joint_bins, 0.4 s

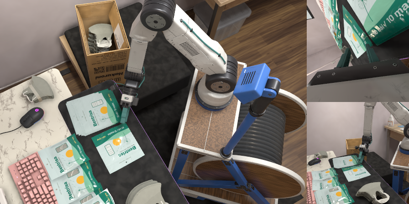R joints -5 36 137 89 57 98, 606 192 440, -2 84 -55, 2 -55 -84, 46. Camera 366 784 1848, 8 -45 -89, -97 -26 4

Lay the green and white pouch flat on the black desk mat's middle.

115 76 133 77 85 206 107
